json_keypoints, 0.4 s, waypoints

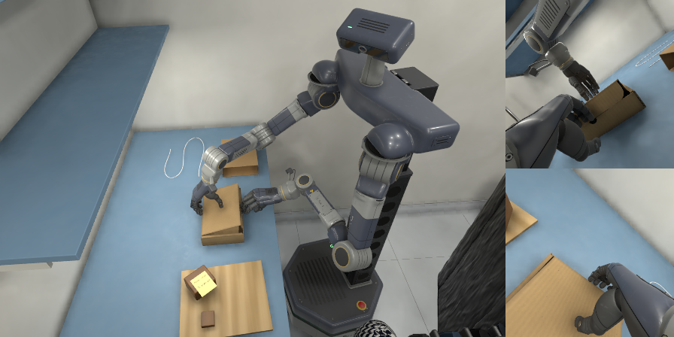R 570 -49 73, -30 6 -95, 94 -14 -31, 70, tips 15 6 124, 21 91 125, 4 92 125, -12 92 121, -28 89 109. L 417 -27 55, 53 -7 -85, -84 12 -53, 36, tips 15 -23 124, 21 -71 125, 4 -78 127, -12 -71 122, -27 -73 109. Base. Camera 575 809 1026, -15 -73 -67, -97 23 -3
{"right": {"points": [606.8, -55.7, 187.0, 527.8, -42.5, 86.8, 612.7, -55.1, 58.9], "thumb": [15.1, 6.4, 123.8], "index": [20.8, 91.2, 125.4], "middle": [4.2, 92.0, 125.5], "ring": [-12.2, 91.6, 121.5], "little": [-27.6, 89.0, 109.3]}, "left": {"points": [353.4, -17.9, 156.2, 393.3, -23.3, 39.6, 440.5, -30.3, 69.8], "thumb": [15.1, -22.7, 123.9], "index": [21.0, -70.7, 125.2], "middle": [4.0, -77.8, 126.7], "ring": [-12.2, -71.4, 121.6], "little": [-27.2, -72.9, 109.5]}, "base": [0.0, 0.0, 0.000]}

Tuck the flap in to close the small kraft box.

{"right": {"points": [599.9, -53.5, 174.6, 529.4, -43.1, 71.1, 600.2, -53.5, 48.9], "thumb": [15.1, 11.5, 125.0], "index": [20.7, 87.7, 125.5], "middle": [4.1, 88.1, 125.5], "ring": [-12.8, 91.5, 121.6], "little": [-27.6, 87.1, 109.3]}, "left": {"points": [351.8, -16.7, 157.6, 391.5, -22.0, 41.0, 438.7, -29.0, 71.1], "thumb": [15.0, -23.5, 123.9], "index": [21.1, -71.1, 125.1], "middle": [4.0, -75.5, 125.8], "ring": [-11.9, -71.3, 121.6], "little": [-27.2, -72.8, 109.5]}, "base": [0.1, 0.0, 0.000]}
